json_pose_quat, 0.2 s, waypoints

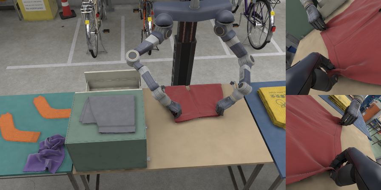R 503 -167 835, 0 0 -100, 15 99 0, 0, tips 15 44 122, 21 58 125, 5 57 124, -13 52 122, -27 54 109. L 502 156 835, 0 0 -100, -15 99 0, 0, tips 17 -44 121, 21 -59 125, 4 -58 125, -12 -53 122, -28 -55 109. Base. Camera 1637 -424 2181, -70 3 -71, 6 100 -2
{"right": {"position": [0.503, -0.167, 0.835], "rotation": [0.000, 0.073, 0.997, 0.002], "gripper": 0.000, "thumb": [0.015, 0.044, 0.122], "index": [0.021, 0.058, 0.125], "middle": [0.005, 0.057, 0.124], "ring": [-0.013, 0.052, 0.122], "little": [-0.027, 0.054, 0.109]}, "left": {"position": [0.502, 0.156, 0.835], "rotation": [0.001, -0.077, 0.997, -0.002], "gripper": 0.000, "thumb": [0.017, -0.044, 0.121], "index": [0.021, -0.059, 0.125], "middle": [0.004, -0.058, 0.125], "ring": [-0.012, -0.053, 0.122], "little": [-0.028, -0.055, 0.109]}, "base": [0.000, 0.000, 0.000]}

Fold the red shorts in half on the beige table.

{"right": {"position": [0.522, -0.166, 0.835], "rotation": [0.000, 0.081, 0.997, 0.002], "thumb": [0.017, 0.058, 0.116], "index": [0.021, 0.047, 0.121], "middle": [0.004, 0.053, 0.123], "ring": [-0.013, 0.052, 0.121]}, "left": {"position": [0.521, 0.157, 0.835], "rotation": [0.001, -0.085, 0.996, -0.002], "thumb": [0.018, -0.056, 0.116], "index": [0.020, -0.048, 0.121], "middle": [0.004, -0.052, 0.122]}}
